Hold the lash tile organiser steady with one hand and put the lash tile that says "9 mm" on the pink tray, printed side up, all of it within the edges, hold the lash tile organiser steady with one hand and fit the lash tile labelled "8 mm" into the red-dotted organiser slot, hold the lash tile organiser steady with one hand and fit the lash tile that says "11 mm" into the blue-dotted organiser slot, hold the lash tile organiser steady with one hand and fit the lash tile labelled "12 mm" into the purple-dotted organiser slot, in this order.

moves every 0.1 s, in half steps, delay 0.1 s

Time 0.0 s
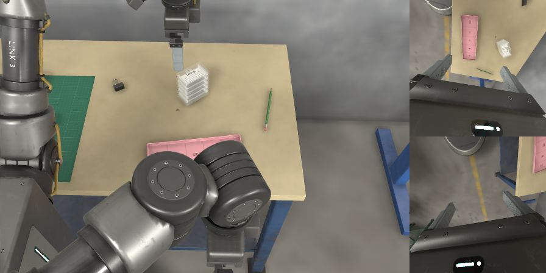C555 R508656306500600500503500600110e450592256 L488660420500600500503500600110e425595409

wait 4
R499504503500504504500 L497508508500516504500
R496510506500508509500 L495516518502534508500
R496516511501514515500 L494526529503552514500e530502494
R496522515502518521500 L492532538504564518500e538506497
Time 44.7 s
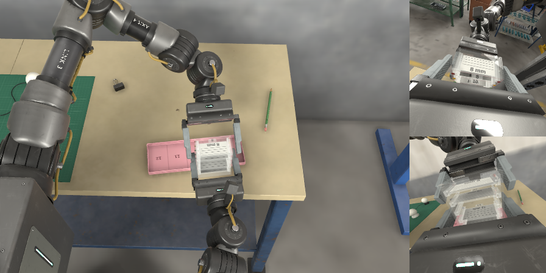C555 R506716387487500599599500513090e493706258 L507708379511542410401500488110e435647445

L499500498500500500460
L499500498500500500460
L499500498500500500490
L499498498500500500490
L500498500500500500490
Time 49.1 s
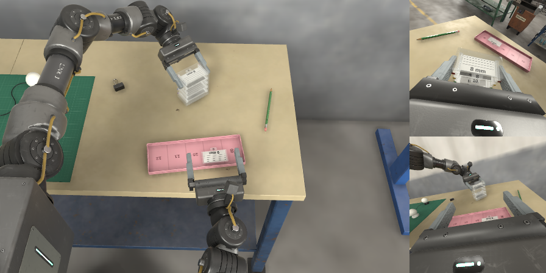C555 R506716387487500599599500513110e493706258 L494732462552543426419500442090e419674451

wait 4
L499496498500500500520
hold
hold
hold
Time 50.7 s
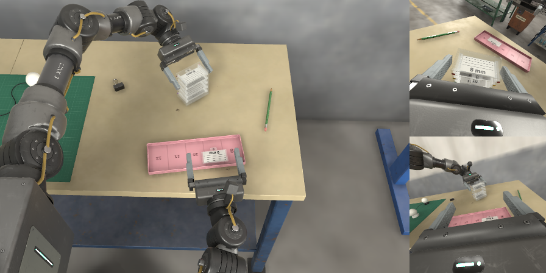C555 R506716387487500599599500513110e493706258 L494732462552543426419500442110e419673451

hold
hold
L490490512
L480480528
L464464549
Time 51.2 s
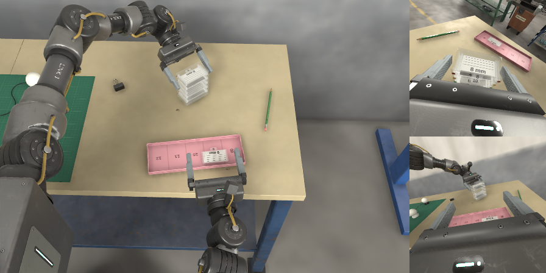C555 R506716387487500599599500513110e493706258 L494732462552543426419500442110e419674451

L454452561
L454436561
L463430547
L476438532
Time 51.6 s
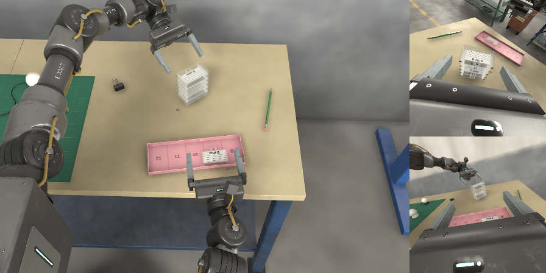C555 R506716387487500599599500513110e493706258 L486723473553543426419500442110e419674451

L486458520
L493480508
hold
L500498500
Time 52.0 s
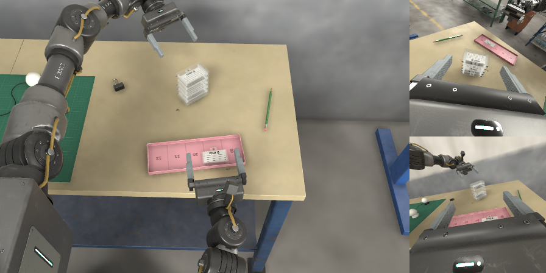C555 R506716387487500599599500513110e493706258 L482714478552543426419500442110e420674451

hold
hold
hold
hold
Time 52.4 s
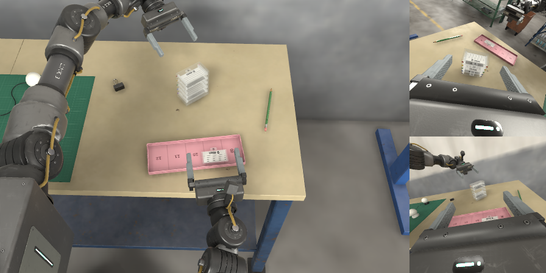C555 R506716387487500599599500513110e493706258 L482714478552543426419500442110e420674451

hold
hold
hold
hold
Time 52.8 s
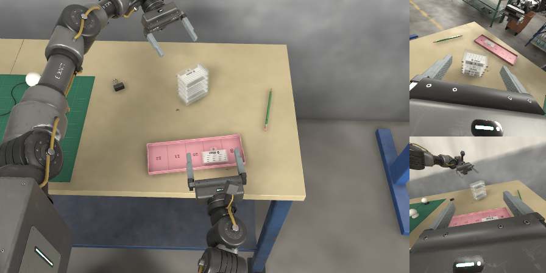C555 R506716387487500599599500513110e493706258 L482714478552543426419500442110e420674451

hold
hold
hold
hold
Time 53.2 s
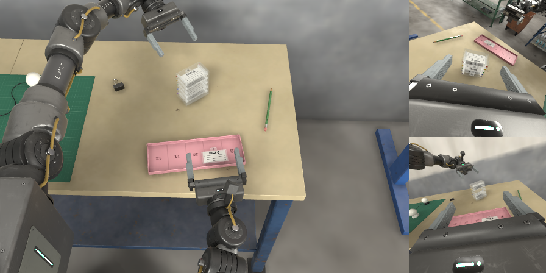C555 R506716387487500599599500513110e493706258 L482714478552543426419500442110e420674451

done
